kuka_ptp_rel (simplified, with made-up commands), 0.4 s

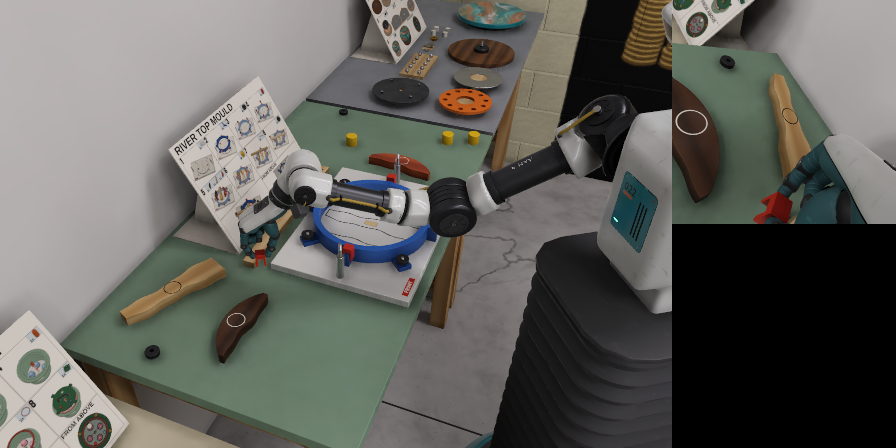R joints 49 15 60 13 -71 -4, 666 -365 92, 0 0 -100, 100 -6 0, 7, tips 15 32 124, 15 63 125, 6 44 67, -10 40 59, -21 39 53. Torso joints 371. Base. Camera 703 672 970, -16 -77 -61, -98 20 -1

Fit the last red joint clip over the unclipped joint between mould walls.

PTP_REL {A1 -4.18, A2 7.94, A3 18.66, A4 16.81, A5 -15.43, A6 -9.85}
GRIP(0.0)
SET_middle({middle_x 0.1, middle_y 0.1, middle_z -3.0})
SET_ring({ring_x 0.2, ring_y 1.2, ring_z -2.3})
SET_little({little_x -0.4, little_y 1.1, little_z -1.1})
